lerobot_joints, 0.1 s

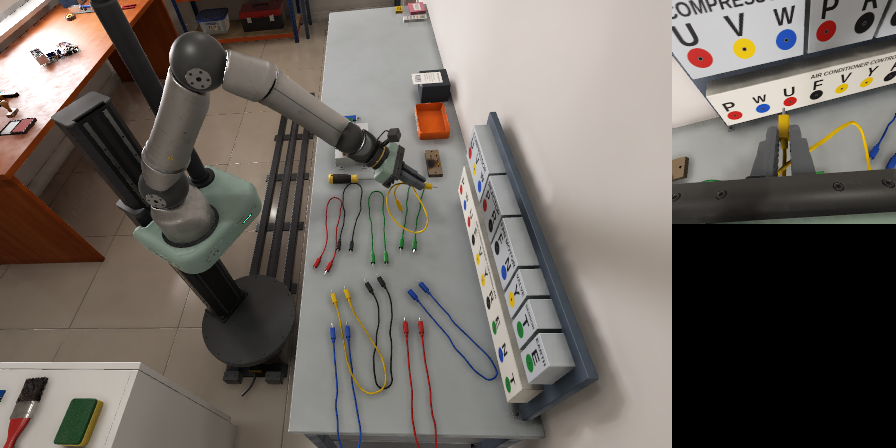R joints -26 30 16 112 -124 27 -47, 579 357 1011, 78 26 -58, 32 -95 0, 11. Torso joints 532. Base. Camera 809 -284 1710, -39 48 -79, 84 53 -10
{"j1.pos": -26.1, "j2.pos": 30.1, "j3.pos": 16.3, "j4.pos": 111.9, "j5.pos": -123.7, "j6.pos": 27.4, "j7.pos": -47.0, "grip.pos": 10, "t1.pos": 532.2, "forward.pos": 0.0, "left.pos": 0.0, "turn_left.pos": 0.0}

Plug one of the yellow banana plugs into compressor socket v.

{"j1.pos": -24.3, "j2.pos": 31.0, "j3.pos": 16.2, "j4.pos": 105.4, "j5.pos": -128.8, "j6.pos": 17.1, "j7.pos": -50.8, "grip.pos": 5, "t1.pos": 532.1, "forward.pos": 0.0, "left.pos": 0.1, "turn_left.pos": 0.0}
